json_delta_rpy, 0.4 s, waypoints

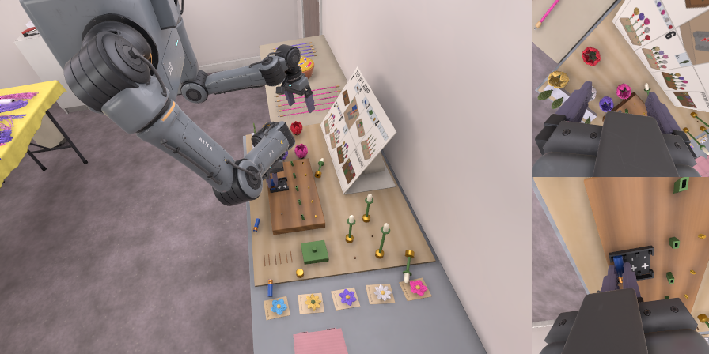R 268 37 63, 0 -1 -100, 100 0 0, 13. L 423 280 215, 17 1 -99, 61 -78 10, 94. Base. Camera 293 -759 928, -4 69 -72, 99 -8 -13

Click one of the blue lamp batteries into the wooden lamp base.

{"right": {"position": {"x": 0.2, "y": 0.1, "z": -17.3}, "rotation": {"roll": 0.2, "pitch": 0.0, "yaw": 0.0}, "grip": 0.00}, "left": {"position": {"x": -0.1, "y": 0.7, "z": 0.1}}, "base": {"forward": 0.0, "left": 0.1, "turn_left": 0.0}}
